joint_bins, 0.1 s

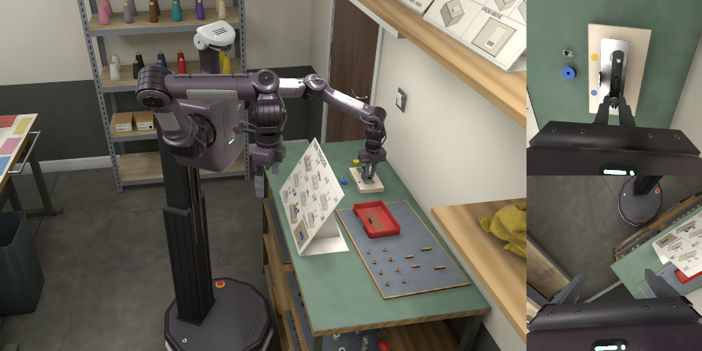R joints -1 146 17 104 -84 57 117, 396 -348 496, 0 0 -100, 0 100 0, 110. L joints 81 44 -108 45 -68 12 32, 568 460 69, 0 0 -100, 88 47 0, 15. Torso joints 843. Base. Camera 792 -1378 1238, -31 78 -55, 93 36 -1

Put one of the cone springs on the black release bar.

128 128 128 128 128 128 128 255 127 128 128 127 128 128 128 16 128 128 128 128
